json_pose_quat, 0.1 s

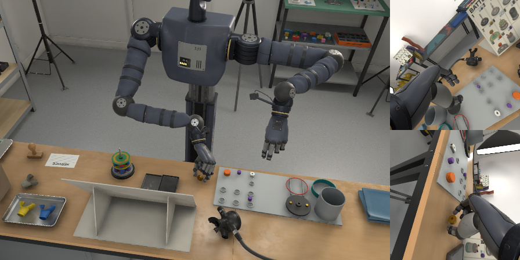R 441 137 18, 54 -20 -82, 35 94 0, 18, tips 16 24 124, 15 71 126, 6 44 74, -10 40 66, -22 39 59. L 440 380 234, 0 0 -100, -100 0 0, 31, tips 15 -24 125, 24 -70 126, 6 -70 125, -10 -40 66, -21 -39 59. Base. Camera 1375 335 1112, -73 -18 -66, -26 96 3
{"right": {"position": [0.441, 0.137, 0.018], "rotation": [0.298, 0.167, 0.938, -0.052], "gripper": 0.018, "thumb": [0.016, 0.024, 0.124], "index": [0.015, 0.071, 0.126], "middle": [0.006, 0.044, 0.074], "ring": [-0.010, 0.040, 0.066], "little": [-0.022, 0.039, 0.059]}, "left": {"position": [0.440, 0.380, 0.234], "rotation": [0.001, -0.706, 0.709, 0.000], "gripper": 0.031, "thumb": [0.015, -0.024, 0.125], "index": [0.024, -0.070, 0.126], "middle": [0.006, -0.070, 0.125], "ring": [-0.010, -0.040, 0.066], "little": [-0.021, -0.039, 0.059]}, "base": [0.000, 0.000, 0.000]}

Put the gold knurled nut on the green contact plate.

{"right": {"position": [0.441, 0.138, 0.018], "rotation": [0.371, 0.163, 0.912, -0.065], "thumb": [0.016, 0.023, 0.124], "index": [0.015, 0.070, 0.126], "middle": [0.006, 0.043, 0.073], "little": [-0.021, 0.039, 0.059]}, "left": {"position": [0.440, 0.379, 0.234], "gripper": 0.030, "ring": [-0.010, -0.041, 0.067]}}
